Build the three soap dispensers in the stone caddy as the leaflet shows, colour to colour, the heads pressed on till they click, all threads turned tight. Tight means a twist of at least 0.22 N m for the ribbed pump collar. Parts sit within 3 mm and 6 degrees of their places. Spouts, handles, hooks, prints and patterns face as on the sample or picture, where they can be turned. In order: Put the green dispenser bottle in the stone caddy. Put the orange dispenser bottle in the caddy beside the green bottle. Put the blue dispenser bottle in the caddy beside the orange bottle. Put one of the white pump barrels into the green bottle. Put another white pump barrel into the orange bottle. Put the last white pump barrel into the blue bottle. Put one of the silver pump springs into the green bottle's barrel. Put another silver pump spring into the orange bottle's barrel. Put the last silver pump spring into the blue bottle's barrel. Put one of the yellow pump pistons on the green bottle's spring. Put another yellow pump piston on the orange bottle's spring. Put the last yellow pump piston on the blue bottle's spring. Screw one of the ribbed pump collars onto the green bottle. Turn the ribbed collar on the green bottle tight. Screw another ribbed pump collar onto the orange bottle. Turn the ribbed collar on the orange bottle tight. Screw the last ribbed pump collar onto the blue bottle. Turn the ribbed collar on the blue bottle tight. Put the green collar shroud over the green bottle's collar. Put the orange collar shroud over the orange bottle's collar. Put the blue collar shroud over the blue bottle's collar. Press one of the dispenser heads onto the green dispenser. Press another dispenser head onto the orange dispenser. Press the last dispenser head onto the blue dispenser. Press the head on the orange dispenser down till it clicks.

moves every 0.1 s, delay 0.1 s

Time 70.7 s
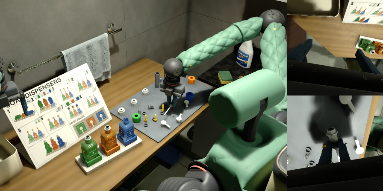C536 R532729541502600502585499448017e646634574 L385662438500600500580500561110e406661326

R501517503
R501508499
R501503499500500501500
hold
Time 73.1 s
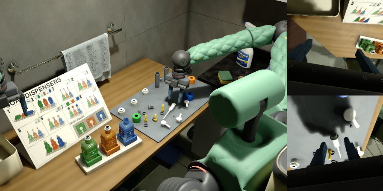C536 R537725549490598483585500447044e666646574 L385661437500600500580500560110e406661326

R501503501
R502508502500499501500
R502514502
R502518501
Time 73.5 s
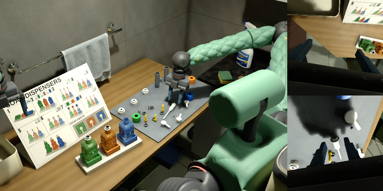C536 R537730550489598483585500448044e666648574 L385662437500600500580500561110e406661326

R501517500e491504504
R501513500
R501506500
hold
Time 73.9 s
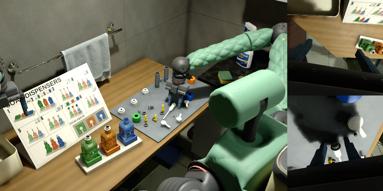C536 R537735550489598483585500448044e664649575 L385662437500600500580500560110e406662326

hold
hold
R501499500500500500495
hold
hold
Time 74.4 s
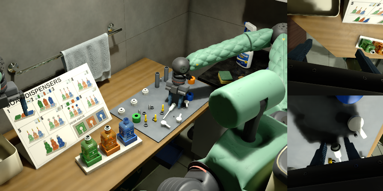C536 R537735550489598483585500448039e664650575 L385662437500600500580500560110e406662326

R501499499500500500495
hold
R501499500500500500495
hold
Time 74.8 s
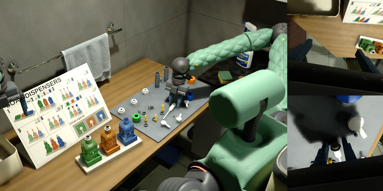C536 R537735550489598483585500448029e664649575 L385662437500600500580500560110e406662326

R502499500500500500495
hold
R501499500500500500495
hold
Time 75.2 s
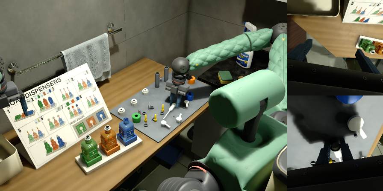C536 R537735550490598483585500448025e664649575 L385662437500600500580500560110e406662326

hold
R501495499
R501489499
R497480495503497502500
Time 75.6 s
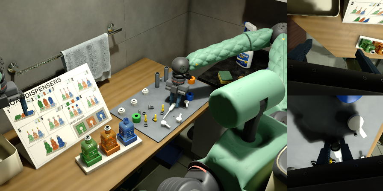C536 R537733549490598483585500448025e664649575 L385662437500600500580500560110e406662326

R489470488508493505500
R480463479514489508500e483473496
R473462472518486510500e474466494
R468460467522483511500e466461492
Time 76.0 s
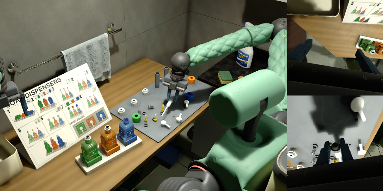C536 R528719542481598499591518463025e659638573 L385661437500600500580500561110e406662326

R467462466524483510500e461460491
R466461466525483509500e455457487
R466462466525483508500e451455483
R467461465526483507500e450454478
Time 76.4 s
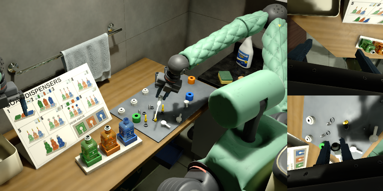C536 R514703527466590527593537497025e641619567 L385662437500600500580500560110e406661326

R467460465527484505500e447452472
R468461465527486504500e445452465
R467459465529487503500e444451458
R468460466529488502500e446454453
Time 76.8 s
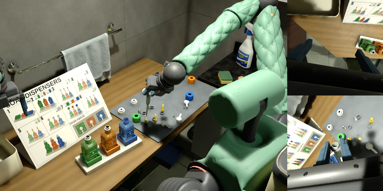C536 R499687512452571552588536532025e619597551 L385662437500600500580500560110e406661326

R468459465529489500500e448457447
R469459465529490499500e451459441
R470462465529492499500e453463437
R474471468527493499500e455472441
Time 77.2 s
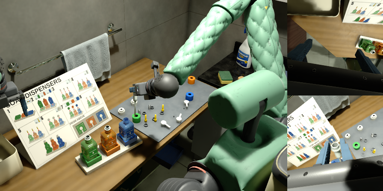C536 R484670497444545569581515556025e600579525 L385662437500600500580500560110e406661326

R479488474522495499500e457483452
R487501484514497499500e463493468
R495507494506499500500
R501507500
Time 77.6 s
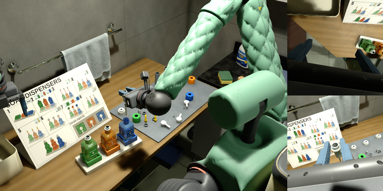C536 R477669489441529575579500562025e587573511 L385662437500600500580500560110e406661327

hold
hold
hold
hold
